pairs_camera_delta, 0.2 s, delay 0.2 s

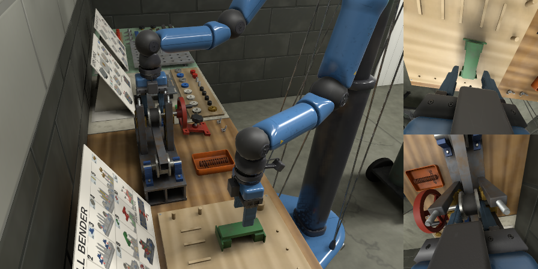R -161 -84 1081, -1 83 56, -97 12 -21, 41. L 110 204 855, -1 83 56, -24 -55 80, 56. Base. Camera 758, 1 -83 -56

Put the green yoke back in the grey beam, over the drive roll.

R: position x=+1 y=+0 z=+0 rotation rx=+0.1 ry=+0.0 rz=+0.0 grip=+13 | L: position x=-2 y=+33 z=+22 rotation rx=-0.1 ry=+0.0 rz=+0.1 | base forward=+0 left=+0 turn_left=+0.0
